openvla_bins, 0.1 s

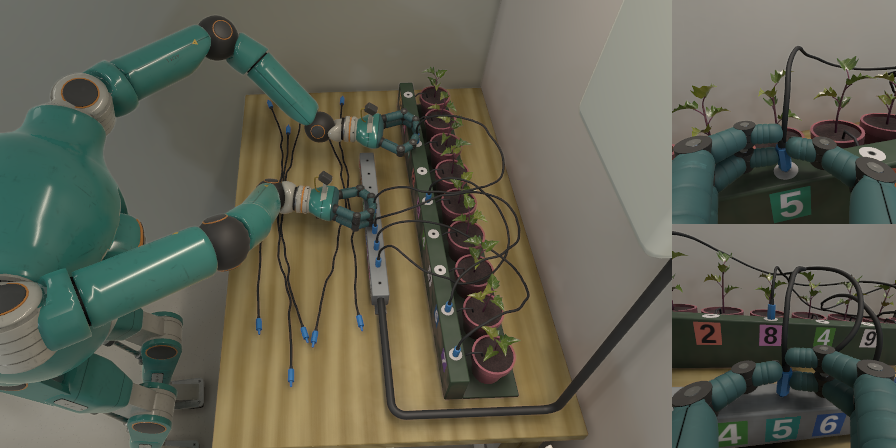R 89 -34 1224, 99 12 -5, -12 68 -72, 3, tips 0 -10 129, 12 9 130, -12 11 131. L 194 -207 1307, 99 9 -8, -12 86 -50, 3, tips 0 10 129, 12 -9 130, -12 -11 131. Base. Camera 1009, -1 -62 -78

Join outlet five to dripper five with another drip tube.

128 130 131 128 128 128 0 128 128 128 128 128 128 128 128 128 128 131 131 128 128 128 0 128 128 128 128 128 128 128 128 128 128 128 128
